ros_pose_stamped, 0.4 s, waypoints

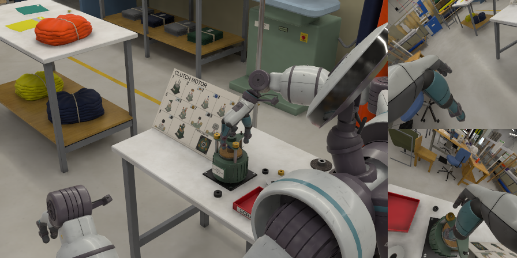R 745 -359 951, -1 0 -100, 31 95 -1, 49, tips 22 11 153, 21 105 155, 9 54 93. L 635 436 1001, 0 0 -100, -100 0 0, 119, tips 21 13 152, 30 -130 154, 6 -130 154. Base. Camera -319 856 1924, 63 -60 -49, -69 -73 0
right_pose: {position: {x: 0.7451, y: -0.3591, z: 0.9505}, orientation: {x: -0.157, y: -0.988, z: 0.003, w: 0.003}}
right_gripper: {position: 0.0488}
right_thumb: {thumb_x: 0.0218, thumb_y: 0.0107, thumb_z: 0.1531}
right_index: {index_x: 0.0212, index_y: 0.1055, index_z: 0.1546}
right_middle: {middle_x: 0.0087, middle_y: 0.0542, middle_z: 0.0925}
left_pose: {position: {x: 0.6347, y: 0.4359, z: 1.0012}, orientation: {x: 0.707, y: -0.707, z: 0.000, w: 0.000}}
left_gripper: {position: 0.1190}
left_thumb: {thumb_x: 0.0214, thumb_y: 0.0135, thumb_z: 0.1519}
left_index: {index_x: 0.0299, index_y: -0.1296, index_z: 0.1536}
left_middle: {middle_x: 0.0058, middle_y: -0.1301, middle_z: 0.1545}
base: {forward: 0.0000, left: 0.0000, turn_left: 0.000}

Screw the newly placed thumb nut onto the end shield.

right_pose: {position: {x: 0.7441, y: -0.3254, z: 0.9508}, orientation: {x: -0.157, y: -0.988, z: 0.003, w: 0.003}}
right_gripper: {position: 0.0491}
right_thumb: {thumb_x: 0.0212, thumb_y: 0.0104, thumb_z: 0.1529}
right_index: {index_x: 0.0214, index_y: 0.1054, index_z: 0.1543}
right_middle: {middle_x: 0.0087, middle_y: 0.0541, middle_z: 0.0926}
left_pose: {position: {x: 0.6348, y: 0.4360, z: 1.0010}, orientation: {x: 0.707, y: -0.707, z: 0.000, w: 0.000}}
